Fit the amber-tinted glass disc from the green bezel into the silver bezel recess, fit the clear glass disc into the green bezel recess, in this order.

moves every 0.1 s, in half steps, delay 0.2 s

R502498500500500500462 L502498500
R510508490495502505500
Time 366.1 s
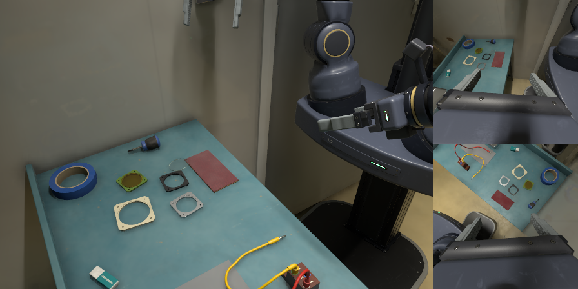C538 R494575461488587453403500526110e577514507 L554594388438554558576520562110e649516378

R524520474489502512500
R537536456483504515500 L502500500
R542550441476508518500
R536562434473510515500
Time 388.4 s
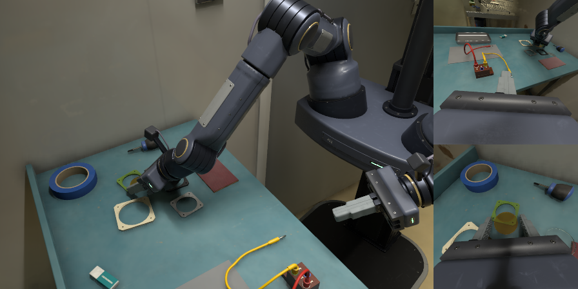C538 R446655414432564536546500589062e532559417 L552633364407536492489493599000e624539346

hold
R502498502
R502498502500500500497
hold
R500498500500500500497
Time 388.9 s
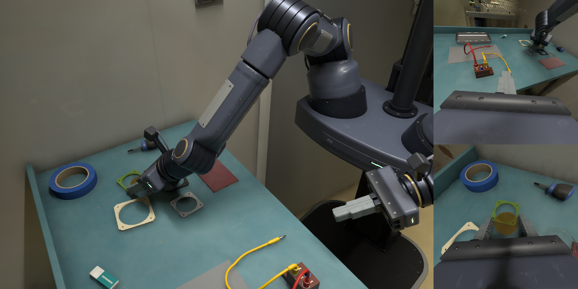C538 R446655414432564536546500589059e532559417 L552633364407536492489493599000e624539346

R502498500
R502498502500500500497
hold
hold
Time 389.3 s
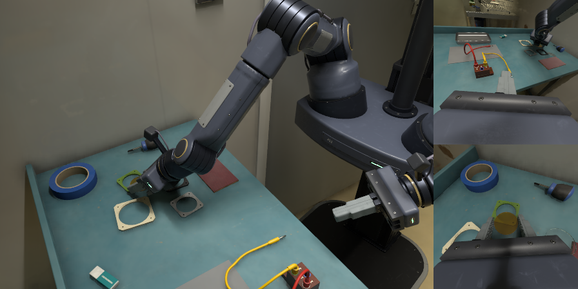C538 R446655414432564536546500589054e532559417 L552633364407536492489493599000e624539346

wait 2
R502482502
R504464499
R518452489500500502500
R536452481501500504500
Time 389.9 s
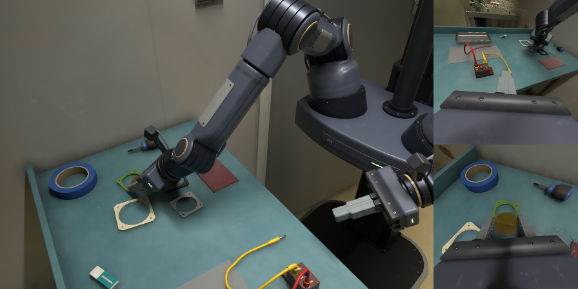C538 R446654414432564536546500589053e532558417 L552633364407536492489493599000e624539346

R557462469503500507500
R574478458505500507500
R581492453505500507500e564506468
R578504454505500507500
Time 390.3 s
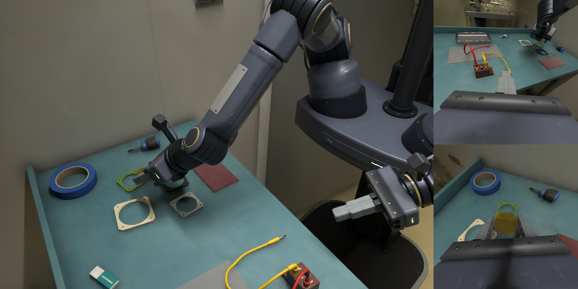C538 R453644409430562536546500589053e540551418 L552633364407536492489493599000e624539346

R576520456505500507500
R567534462503502507500
R544534476501502506500
R520528490502500502500
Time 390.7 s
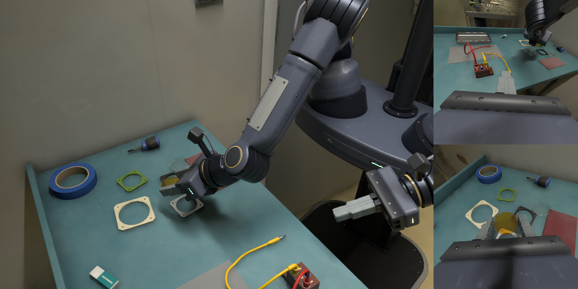C538 R471645399427557538546500589053e553553411 L552633364407536492489493599000e624539346

R504514499
R500504502500500500500
hold
hold
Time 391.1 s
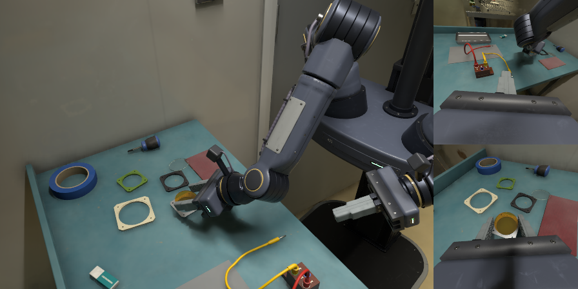C538 R476651396426554539546500589053e557559407 L552633364407536492489493599000e624539346

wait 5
R499498504
hold
hold
hold
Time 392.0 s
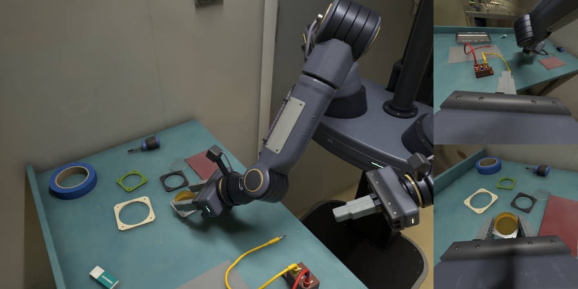C538 R476651396426554539546500589053e556559407 L552633364407536492489493599000e624539346

R500500502
R497504504
R497508505
R499508504
R500506502
R500506502
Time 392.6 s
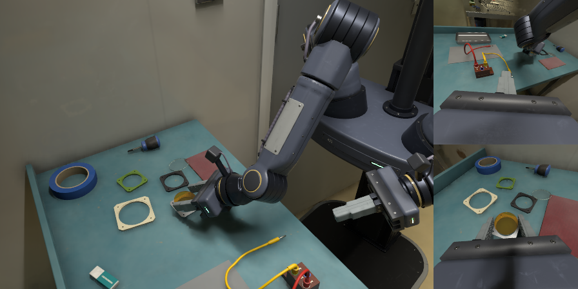C538 R476652396426554539547500589053e556560407 L552633364407536492489493599000e624539346

R502504502
R502502502
hold
R500502502
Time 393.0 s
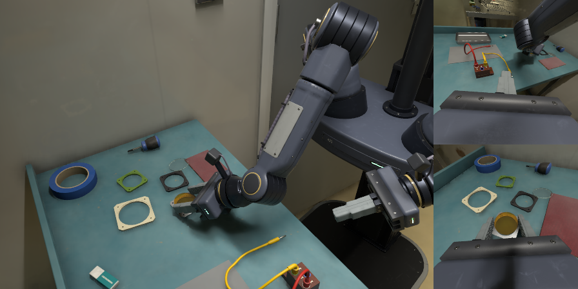C538 R476654396426554539546500589053e556561406 L552633364407536492489493599000e624539346

hold
R500502502
R500498502
hold
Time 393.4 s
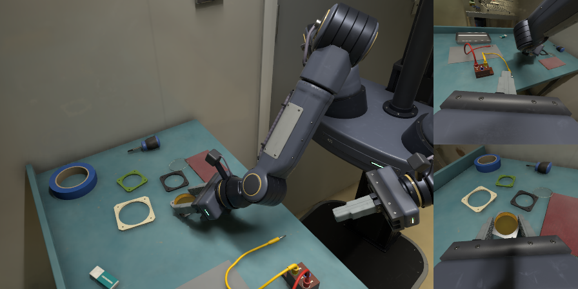C538 R476654396426554539546500589053e556561406 L552633364407536492489493599000e624539346

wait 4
R504498501501500504500
R506498499503500507500
R506498499503500505500
R504498501502500502504
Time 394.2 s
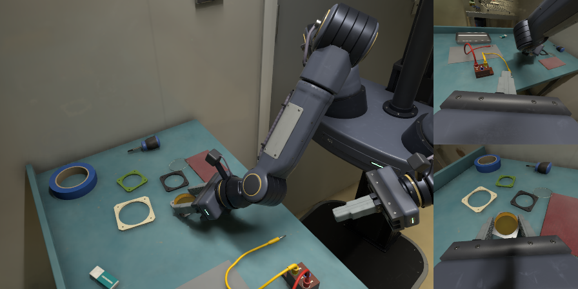C538 R476654396425553539547500589053e556562406 L552633364407536492489493599000e624539346

R502498500
hold
hold
hold
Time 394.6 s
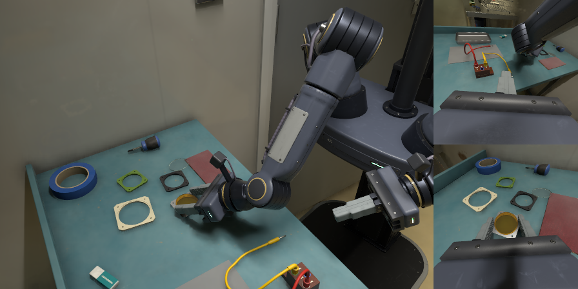C538 R477654396424551540547500588057e558563405 L552633364407536492489493599000e624539346

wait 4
R501500504
R503500507
R503498507
hold
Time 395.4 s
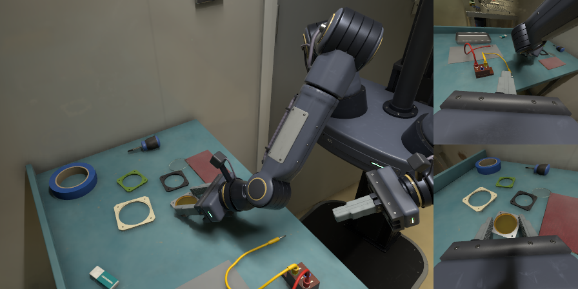C538 R477654396424551540547500589057e558563405 L552633364407536492489493599000e624539346

hold
hold
R500482502
R499464506
R495454524499506496500
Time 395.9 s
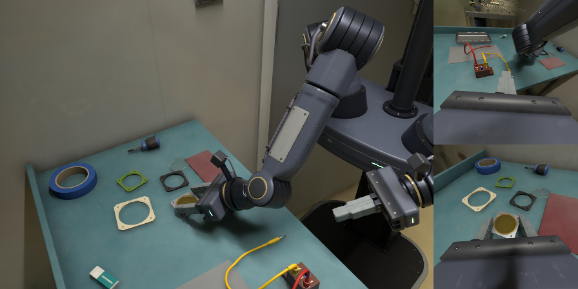C538 R477654396424551540546500589057e558562405 L552633364407536492489493599000e624539346

R491454545498514491505
R484466570498520489500
R481480584498522489500
R479492594498522489500
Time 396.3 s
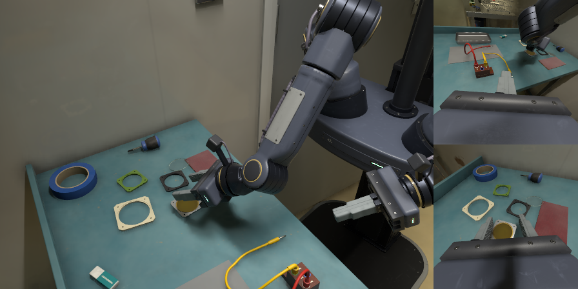C538 R476645401428554543551499586057e556554410 L552633364407536493489493599000e624539346

R480502592496522489500
R480516590496522489500e457494522
R482528580498520489500
R489530553499516494500
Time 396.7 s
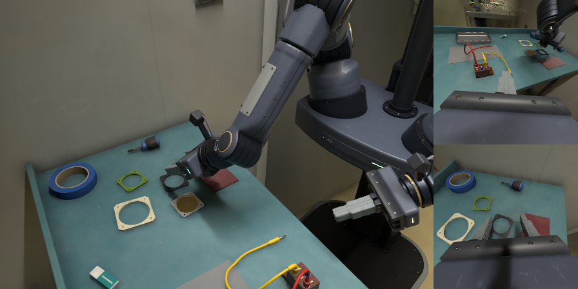C538 R471643420440560553564496577062e546547417 L552633364407536493489493599000e624539346

R497524524499510496500
R500514508
hold
hold
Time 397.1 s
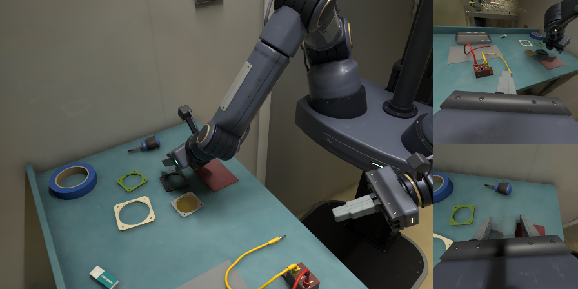C538 R468649431450564559572493569062e539549419 L552633364407536492489493599000e624539346

hold
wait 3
R502512502498500502500
R501524504
R501522504
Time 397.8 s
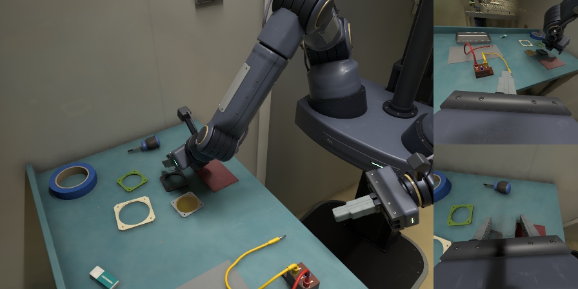C538 R468650431451564559572493569062e539549419 L552633364407536493489493599000e624539346

R502514502
R502508500
R500504502
hold
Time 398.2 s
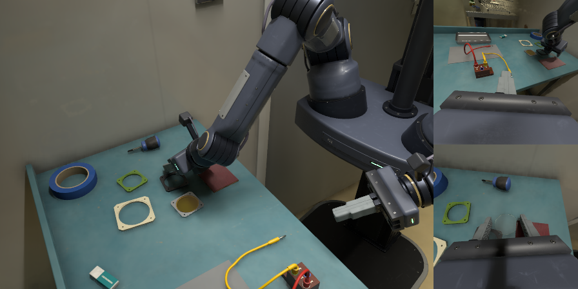C538 R468654432450564558572494569062e538552417 L552633364407536492489493599000e624539346

R502500502
R502498500500500500497
hold
hold
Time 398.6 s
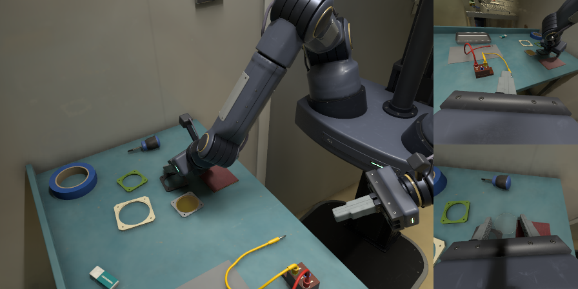C538 R468655432450564558572494569062e538553417 L552633364407536492489493599000e624539346

hold
R500500502500500500497
hold
R502500502500500500497
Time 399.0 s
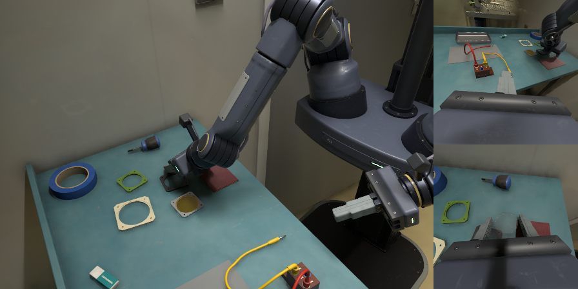C538 R468655431450564558572494569056e538553417 L552633364407536492489493599000e624539346

R502498502
R502498502500500500497
hold
hold
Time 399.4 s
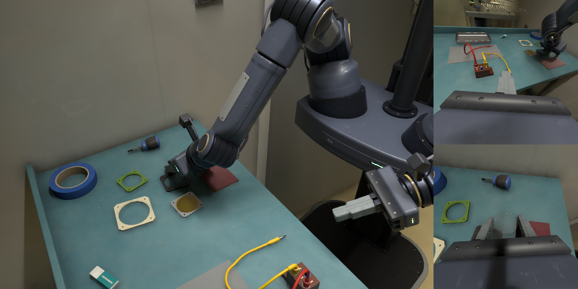C538 R468655432450564558572494569054e538553417 L552633364407536492489493599000e624539346

hold
R502482502
R496462499500498502500
R476450489499490504500
R451448478499480506500
R426462463500474508500
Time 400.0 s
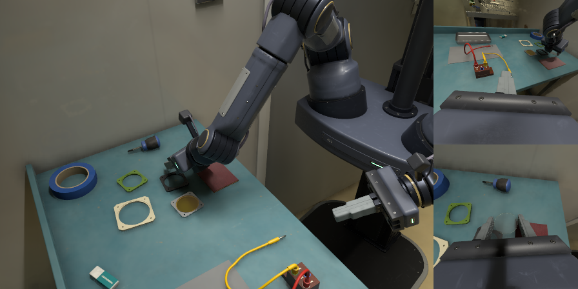C538 R468651431450564558572494569053e539550419 L552633364407536492489493599000e624539346

R409484455500472510500
R402510452500470510500
R409530455500470510500e472560476
R442536472500478508500
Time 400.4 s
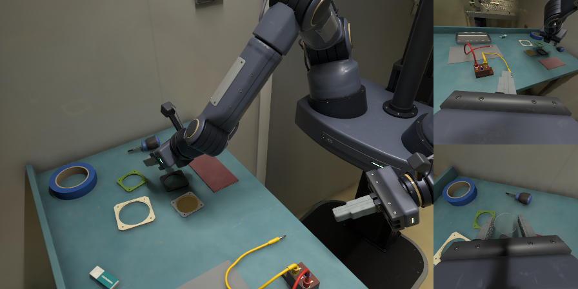C538 R454644424437561548559498580053e537549420 L552633364407536492489493599000e624539346

R474532487499486506500
R495518497500492502500
hold
hold
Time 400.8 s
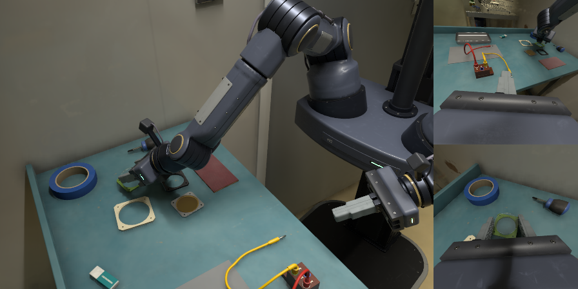C538 R440650417427557538546500589053e533559416 L552633364407536492489493599000e624539346

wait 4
R500500502
R500504502500502502500
R502508502
R502508502
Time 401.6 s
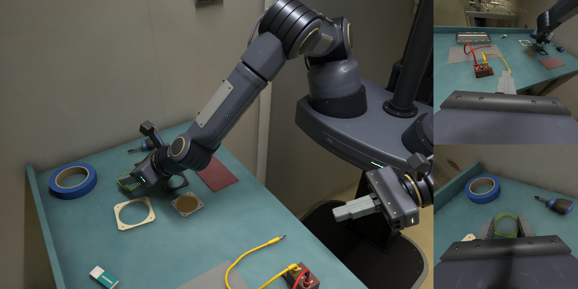C538 R440651417427557536544500590053e533560416 L552633364407536492489493599000e624539346

R502506502
R500506502
R500504502
hold
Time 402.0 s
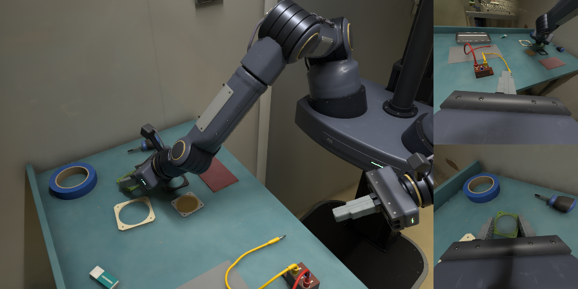C538 R440653417426557537545500589053e533562415 L552633364407536492489493599000e624539346

R502502502
hold
R502502502
R502498502
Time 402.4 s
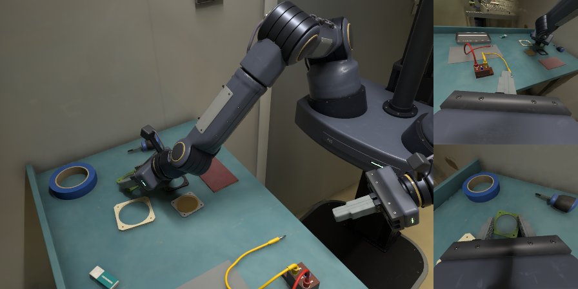C538 R440654417426557537545500589053e532563415 L552633364407536492489493599000e624539346

hold
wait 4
R500498502498500498500
R498498502497500493500
R498498502
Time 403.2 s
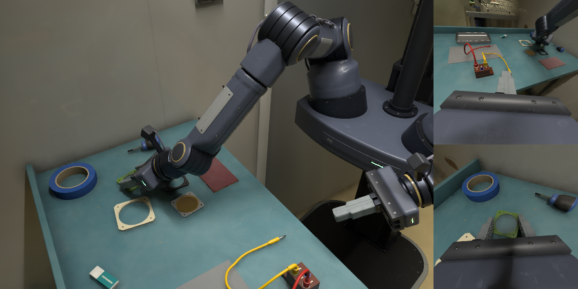C538 R440654417426557537545500589053e532563415 L552633364407536492489493599000e624539346

R500498502498500498504
R500498502
hold
hold
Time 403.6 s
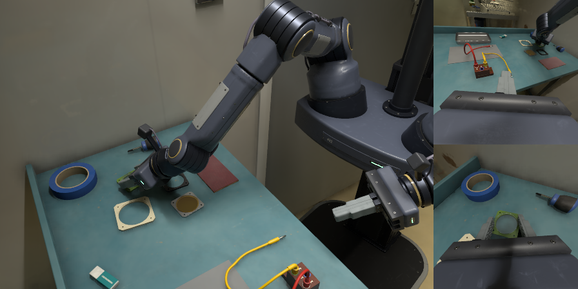C538 R440654417428559536545500589053e531561416 L552633364407536492489493599000e624539346

hold
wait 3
R500502502
R499504504500500500497
hold
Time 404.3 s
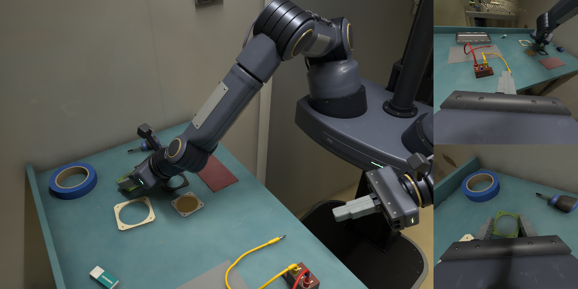C538 R439654417428560536545500589057e530561417 L552633364407536492489493599000e624539346

hold
hold
hold
R500502502500500500497
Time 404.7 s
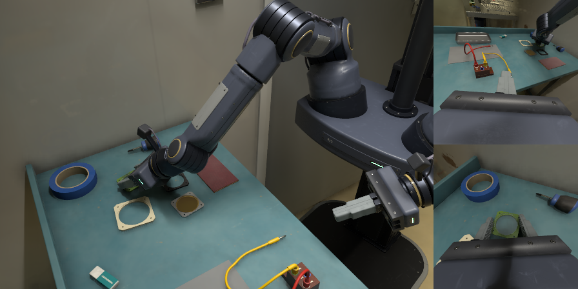C538 R439654417428559536545500589057e530561416 L552633364407536492489493599000e624539346

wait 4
R500500502
hold
R502500502
R504500503
hold
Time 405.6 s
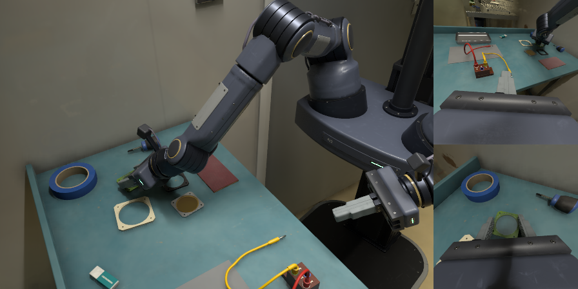C538 R439654417428559536545500589053e530562416 L552633364407536492489493599000e624539346

R504500503500500500504
hold
hold
hold
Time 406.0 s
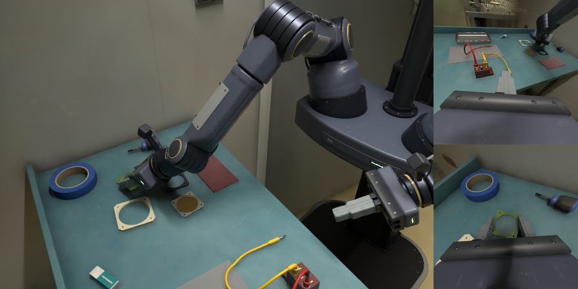C538 R439654417428559536545500589053e531561416 L552633364407536492489493599000e624539346

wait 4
R502482502 L502498502500500500540
R502462502498498500500 L502498502500500500540
R505444505498488500500 L502498502500500500540
R510432510500478498523 L500500502500500500540
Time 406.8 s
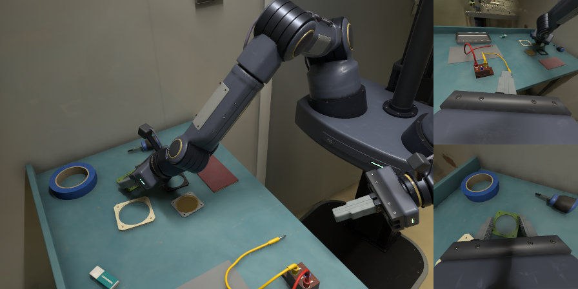C538 R440653417428559537545500589057e531560417 L552633364407536493489493599000e624539346

R522428523500472498500 L500500502500500500540
R533432531500470498500 L502498502500500500540
R533454529500476498500e553456509 L502498500500500500538
R522474521500486500500
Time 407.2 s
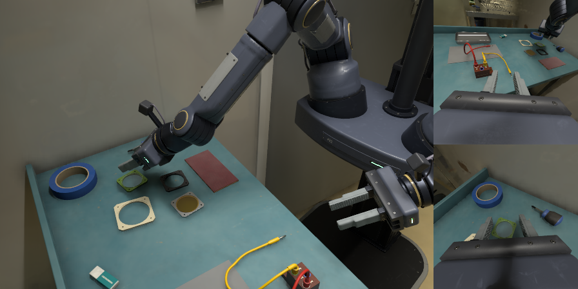C538 R441641419425560528535500594058e537547422 L552633364407536493489493599035e624539346

R510490510500494500500
R503498505
hold
hold
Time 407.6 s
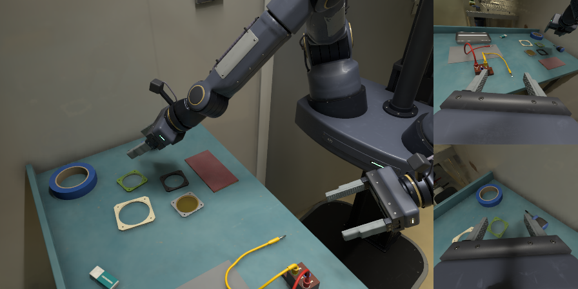C538 R447633424422561516520500598080e546540423 L552633364407536493489493599080e624539346

hold
L502498502
L501498504
hold
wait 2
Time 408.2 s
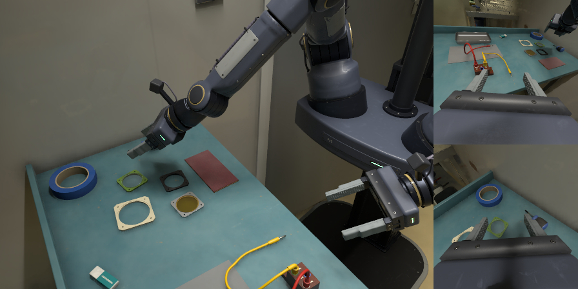C538 R447633424422561516520500598080e546540423 L552633364407536493489493599080e624539346

hold
hold
hold
hold
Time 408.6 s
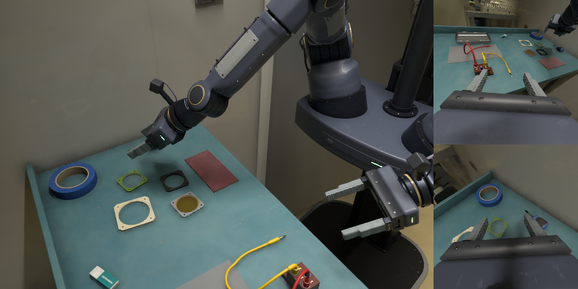C538 R447633424422561516520500598080e546540423 L552633364407536493489493599080e624539346

hold
hold
hold
hold
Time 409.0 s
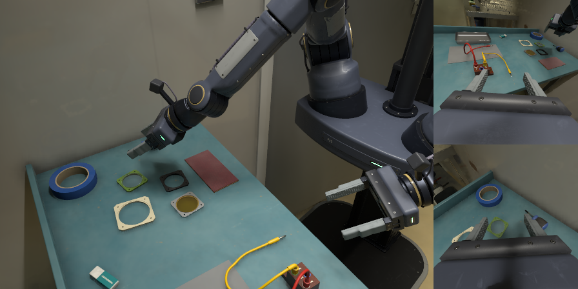C538 R447633424422561516520500598080e546540423 L552633364407536493489493599080e624539346

done
